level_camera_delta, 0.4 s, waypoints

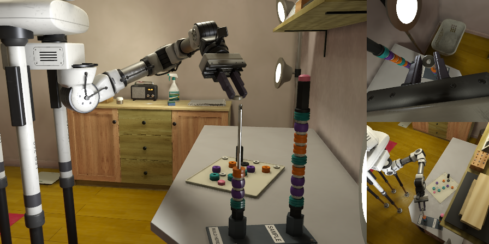R 133 112 870, 31 67 -67, -91 0 -42, 25. Base. Camera 499, 0 21 98, 100 1 0

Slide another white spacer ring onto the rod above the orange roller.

R507616485500500500475 B500500500
